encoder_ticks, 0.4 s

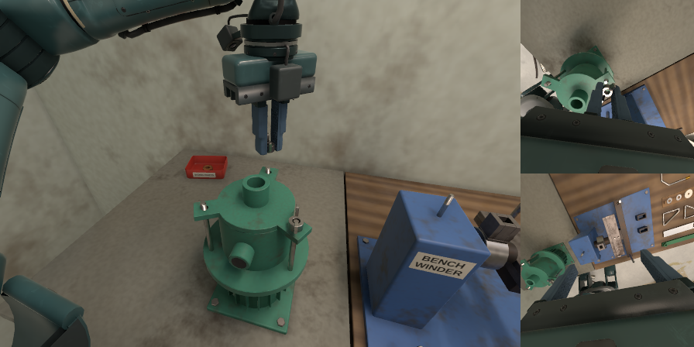R joints 152 29 -123 76 -41 107 -142, 422 -201 382, 0 0 -100, 0 -100 0, 110. L joints 126 35 -94 99 -59 101 -64, 404 131 262, 1 0 -100, 76 -65 1, 16. Torso joints 292. Base. Head 21 34. Camera 111 32 418, 77 30 -57, 36 -93 0
3774,2379,650,2907,1579,3265,433,110,3476,2447,977,3173,1373,3199,1316,16,292,0,0,2048,2289,2440

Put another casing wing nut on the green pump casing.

3774,2379,650,2907,1579,3265,433,110,3470,2450,977,3184,1373,3192,1322,0,292,0,0,2048,2289,2439
